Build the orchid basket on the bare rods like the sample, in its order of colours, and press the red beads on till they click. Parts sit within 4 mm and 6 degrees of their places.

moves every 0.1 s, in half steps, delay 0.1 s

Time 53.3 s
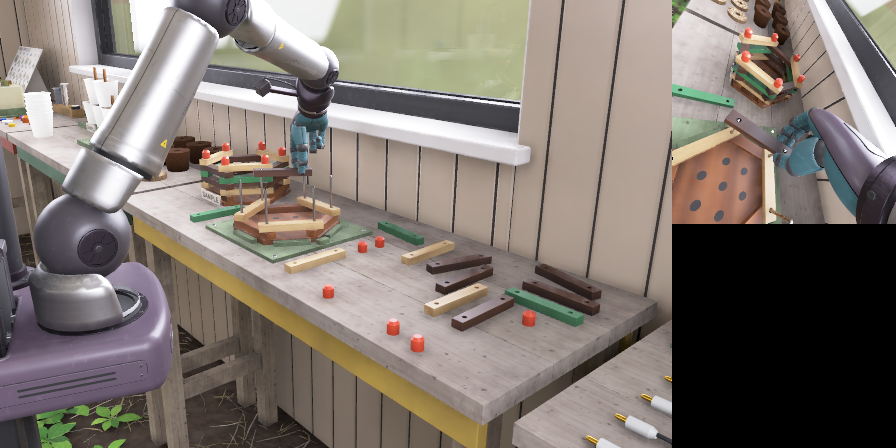C519 R488583570498600494481505598015t515534625i522565625m503564625r490540566l478539560e465500470

R500558496
R498534496
hold
R500502498
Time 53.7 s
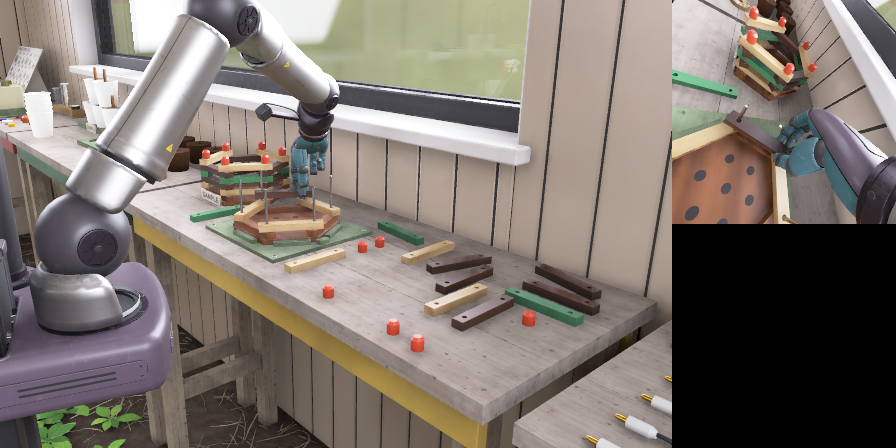C519 R488592570497600494481505598015t515534625i522565625m503564625r490540566l478539560e467502472

hold
hold
hold
Rt500510497i500496499m500496498
R500492498t500503500i500499500m500499500
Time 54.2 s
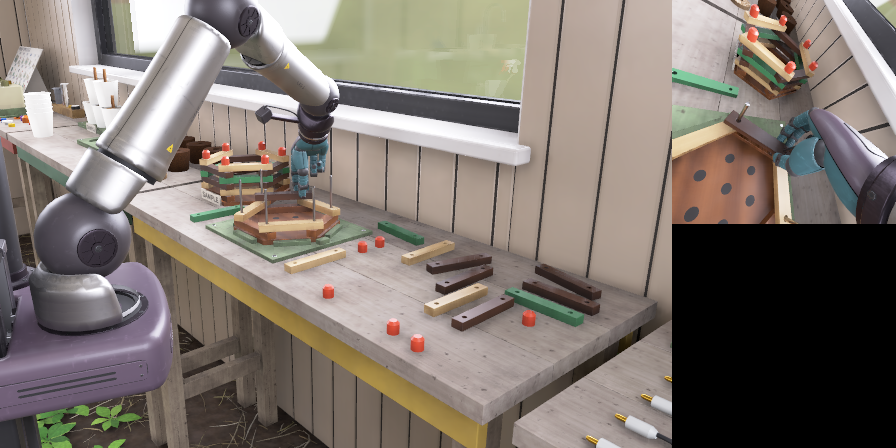C519 R488592570498600495481505598015t515534625i522565625m503564625r490540566l478539560e467502472

R498474498t500499500i500501500m500501500e486492501
R498448498t500497500i500503500m500503500
R498422498t500494499i500505500m500505500
R498404498t500490499i501507500m501507500
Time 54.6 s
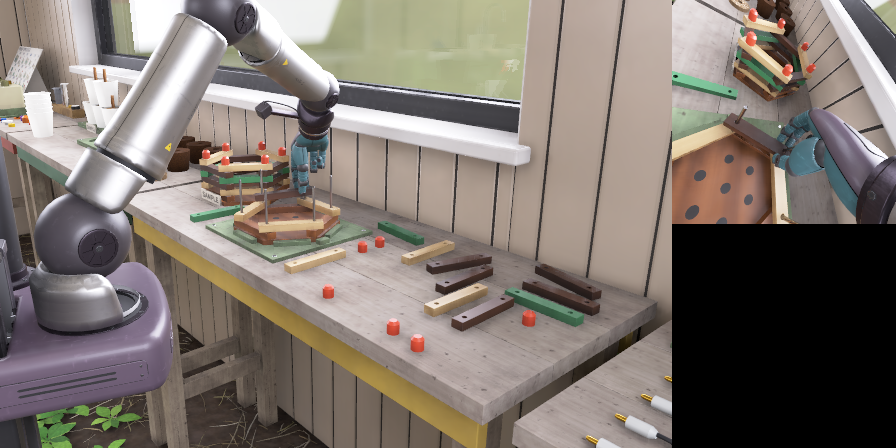C519 R488589570498600494481505598019t515532625i522566625m503566625r490540566l478539560e465501471

R500394496t500492499i501503500m503502500
R504394494500498500500t500496500i501499500
R528426472500496500500i501498500
R557466448500494500500
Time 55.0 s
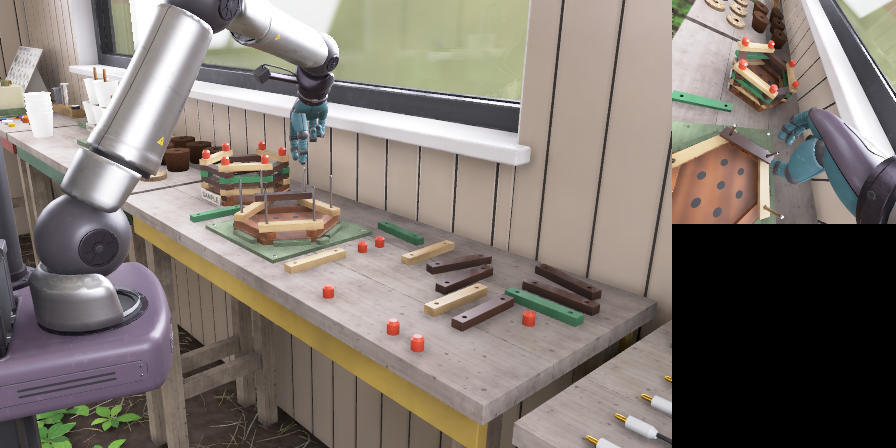C519 R488571570498600495481505598032t515523624i523571625m505570625r490540566l478539560e461497468

R581502428502494500500m501500500
R591522422502492500500
R595534417502492500500
R595536417502492500500
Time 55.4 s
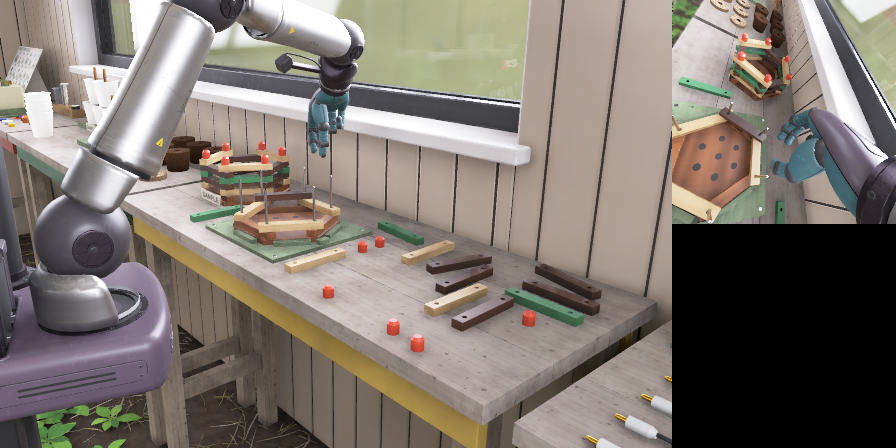C519 R500569559498600495477504597031t515523625i523570625m506570625r490540566l478539560e465497463

R595538417502494500500
R595536417502494498500
R593536418502494498500
R595536417502492498500
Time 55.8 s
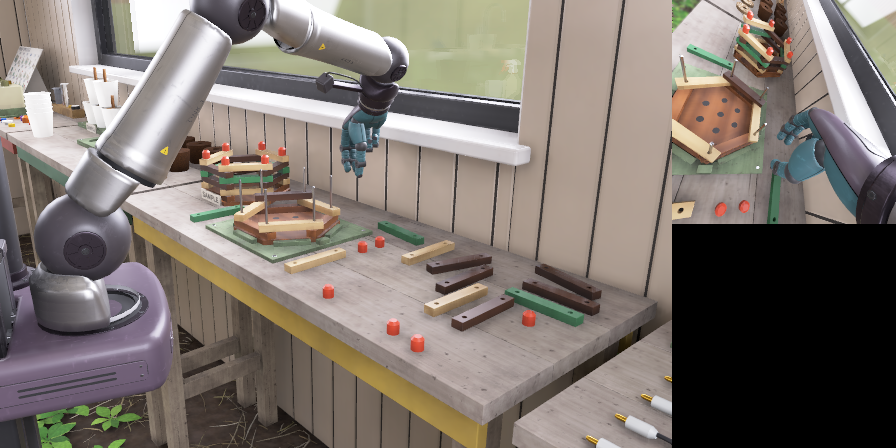C519 R517576545499600496473503596031t515523625i523570625m507570625r490540566l478539560e473500457

R595536417502492500500
R595538417502494500500
R595536417502494500500
R593536418502494498500
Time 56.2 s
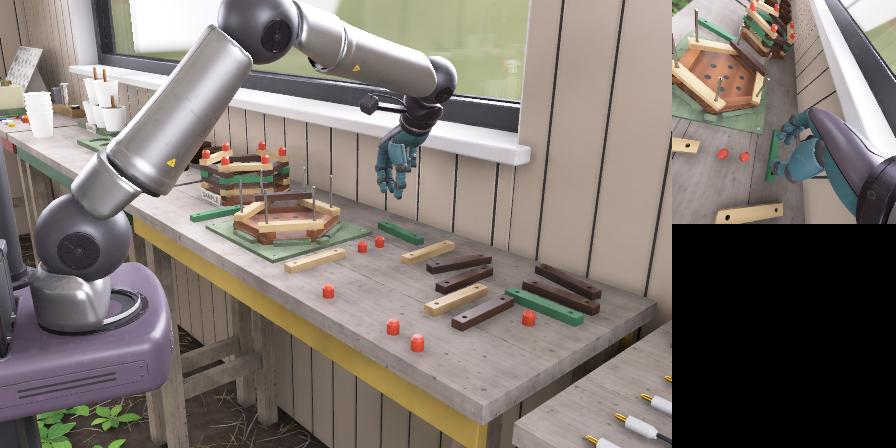C519 R537583529499600498468502595031t515523625i523570625m507570625r490540566l478539560e485509451

R595536417502492498500
R593536420502492498500
R591536422502494500500
R585534426502494500500
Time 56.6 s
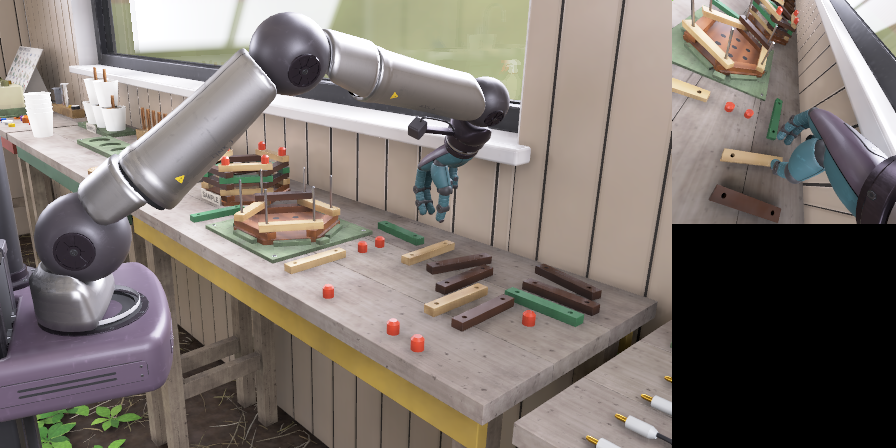C519 R552589517500600499464501593031t515523625i523570625m507570625r490540566l478539560e492516448

R570528437
R551520454500496498500
R526510474
hold
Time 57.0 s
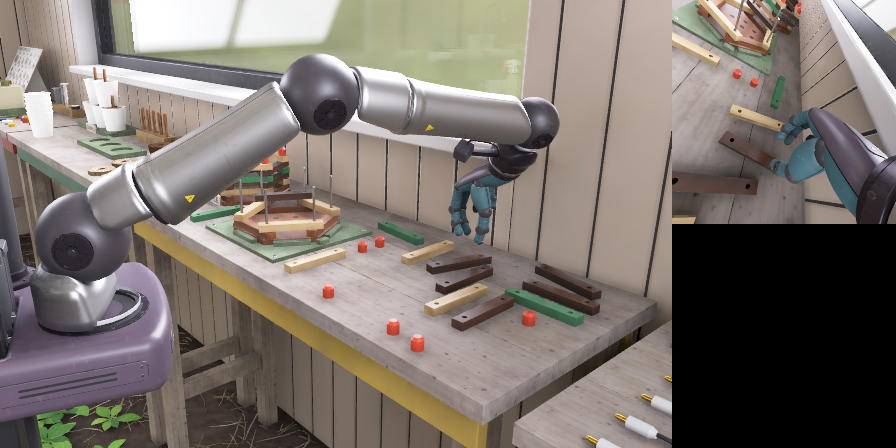C519 R565594505500600500461500592031t515523625i523570625m507570625r490540566l478539560e500528446

R502500496
hold
hold
hold
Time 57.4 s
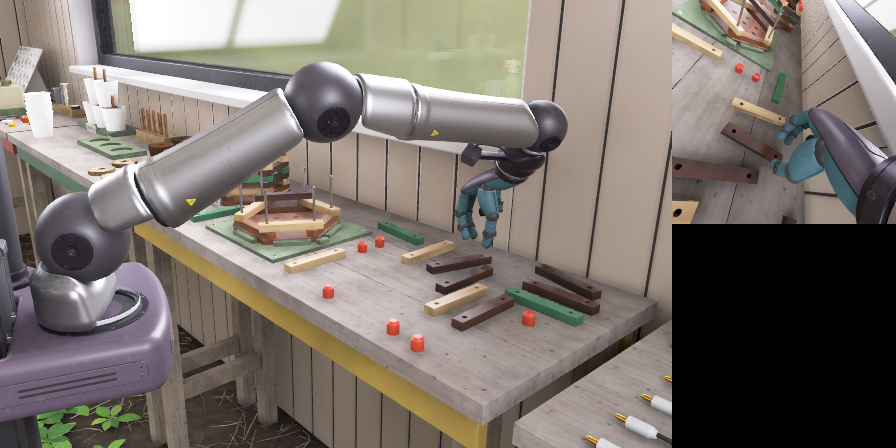C519 R567595504500600500461500592031t515523625i523570625m507570625r490540566l478539560e501529446

hold
R498498500
R496498502
hold
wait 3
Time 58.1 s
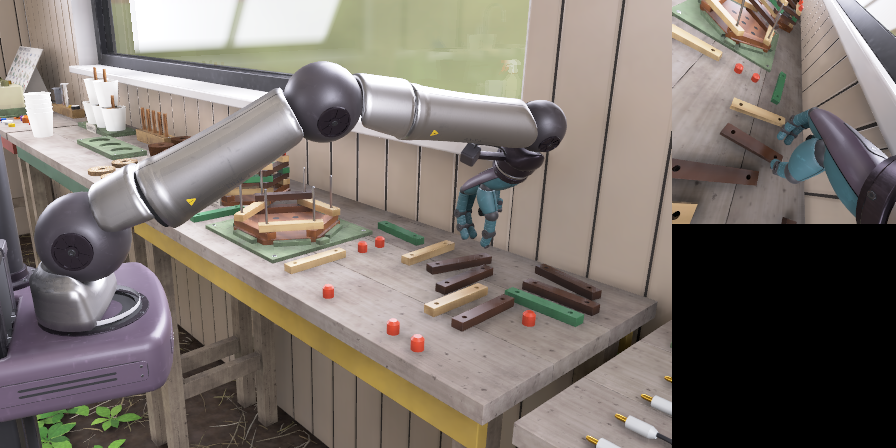C519 R567595504500600500461500592031t515523625i523570625m507570625r490540566l478539560e501529446

R498516498
R498534498
R498548498
R500546498
R498530498
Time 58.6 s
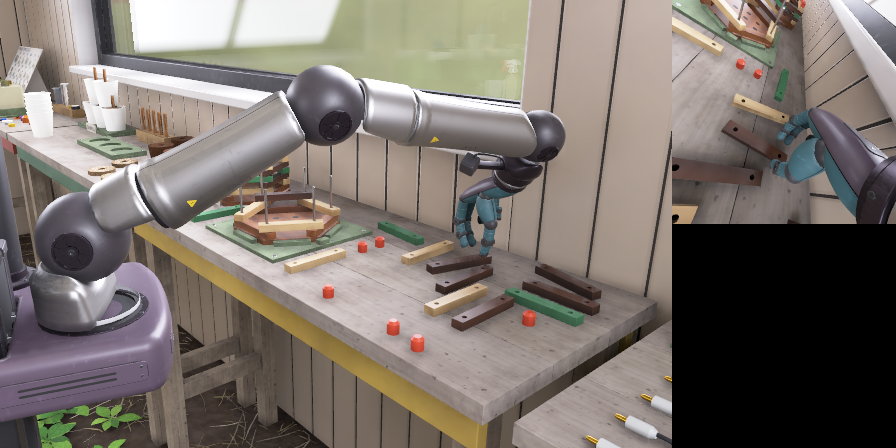C519 R567601504500600500461500592031t515523625i523570625m507570625r490540566l478539560e502531446

hold
hold
hold
Rt501508500i498497500m498496501
Rt500510500i499495500m498495500
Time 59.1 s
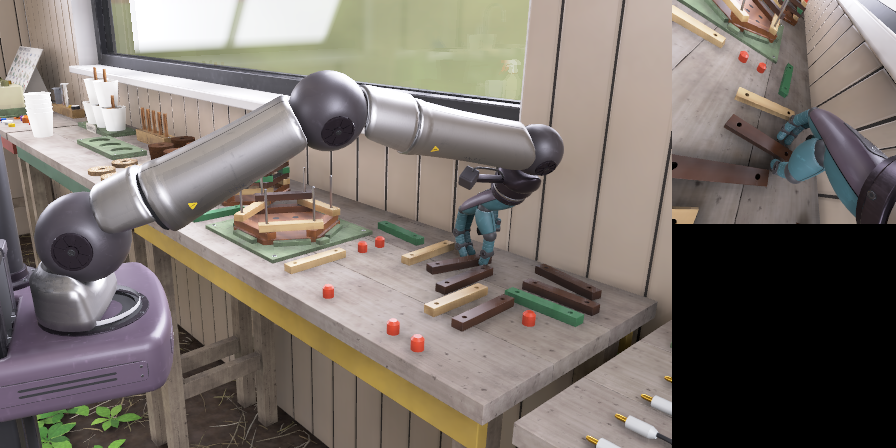C519 R567604504500600500461500592031t515523625i523570625m507570625r490540566l478539560e502532446

Rt500510499i499495499m498494499
Rt501511498i500494499m499494498
Rt501512498i500494499m499494498
Rt501514496m499493497
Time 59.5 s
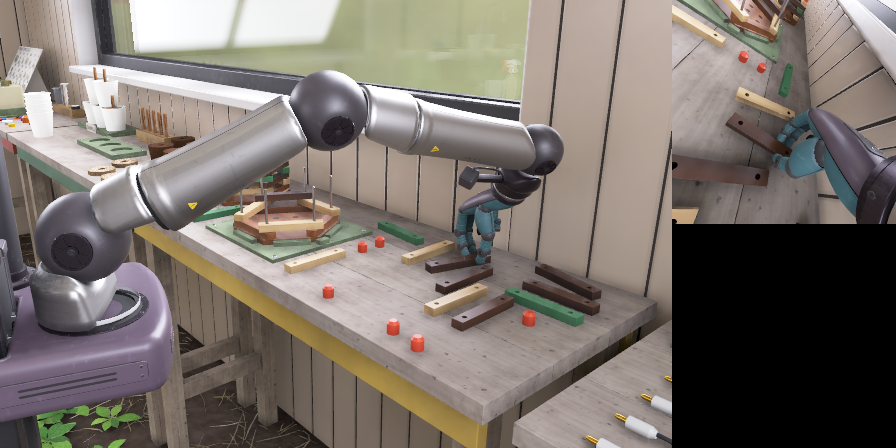C519 R567604504500600500461500592016t516533624i522565625m504564625r490540566l478539560e502532446

Rt500514496i499494499
Rt499514496m500493497
Rt498514496
hold
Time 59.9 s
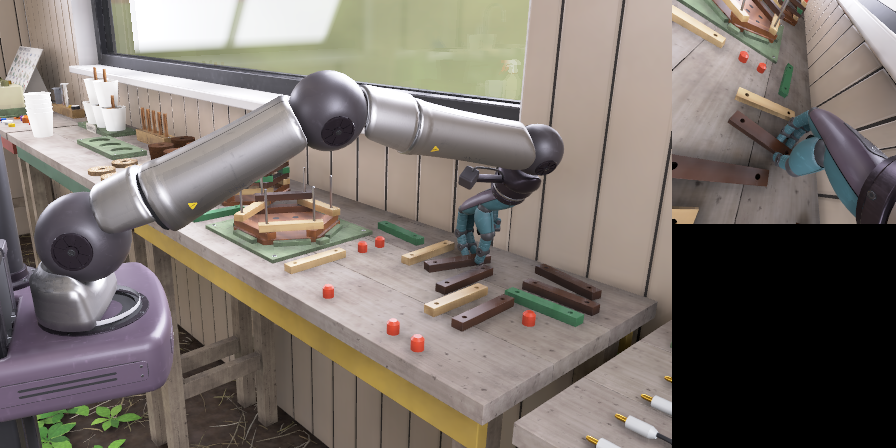C519 R567604504500600500461500592015t516534625i522565625m503564625r490540566l478539560e502532446

hold
R500478498500502500500
R496454500500506500500
R476432506500518500500
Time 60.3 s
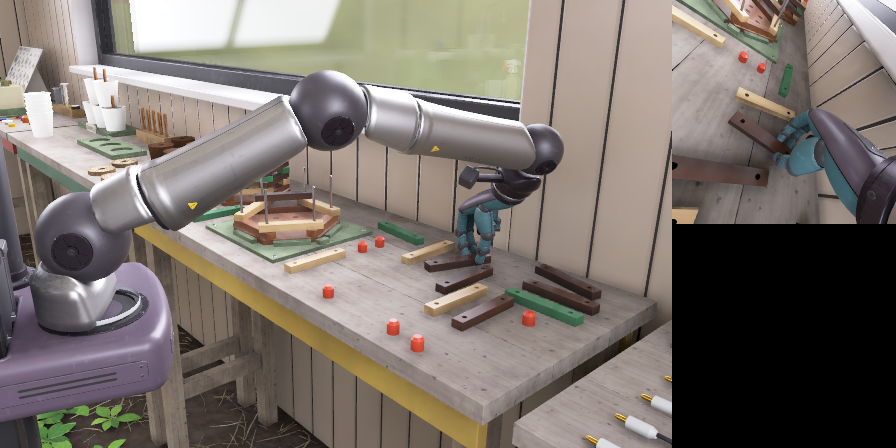C519 R567603504500600500461500592015t515534625i522565626m502564625r490540566l478539560e502532446

R451426513500530500500e443406488
R419434521500538500500
R396448527500542500500
R382458530500544502500
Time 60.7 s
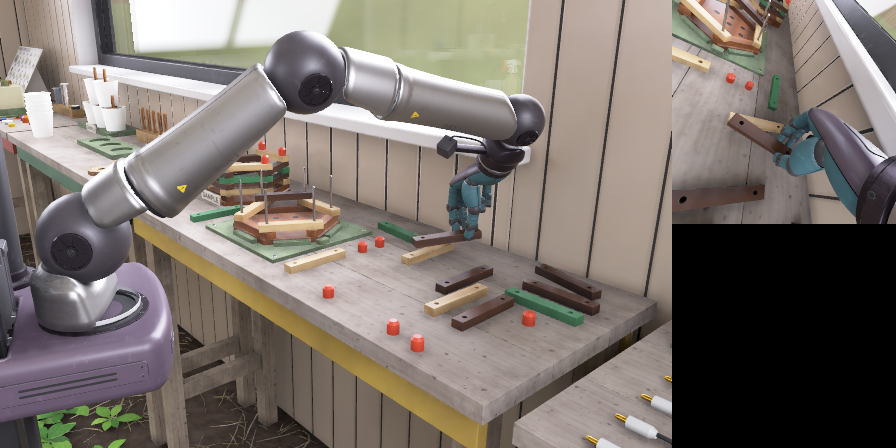C519 R560592507500600500476500597015t515534625i522565626m502564625r490540566l478539560e493517443

R380462530498544502500
R380462530498544502500
R380460530498542502500
R378460530500542502500
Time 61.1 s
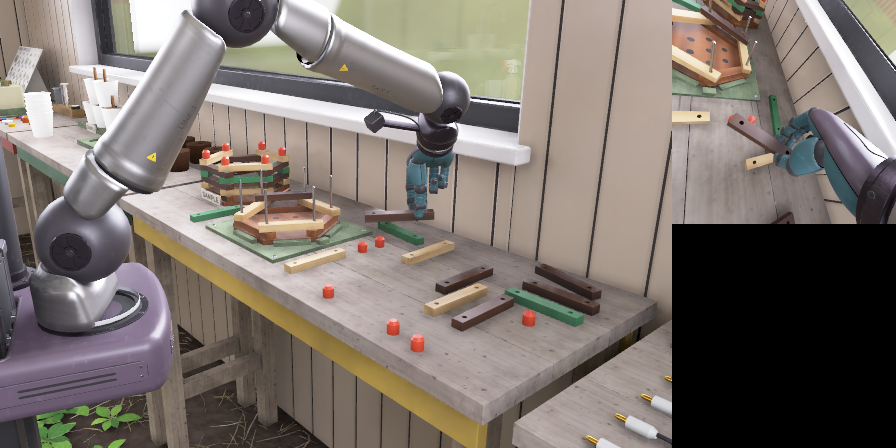C519 R539584512499600499503501600015t515534625i522565626m502564625r490540566l478539560e473498442

R380460530500542502500
R380462532500542502500
R380462532500544502500
R378464532500544502500
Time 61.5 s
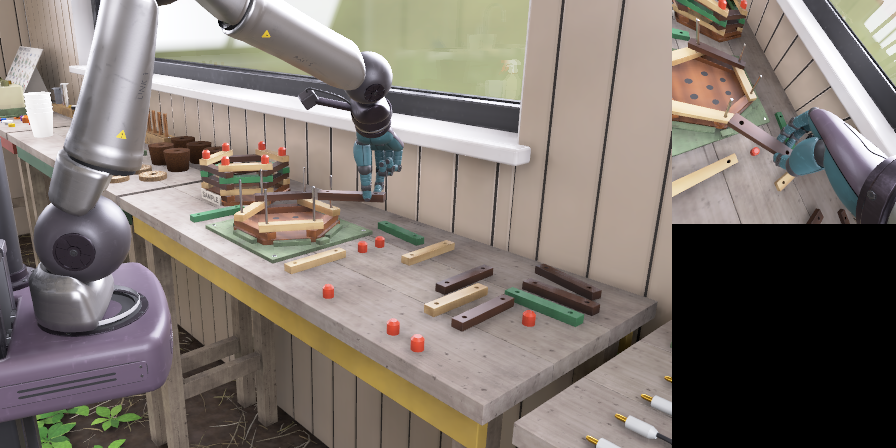C519 R517578518498600499529502596015t515534625i522565626m502564625r490540566l478539560e450487443

R378468530500544502500
R378474530500542502500
R378478532500542502500
R380484532500542502500
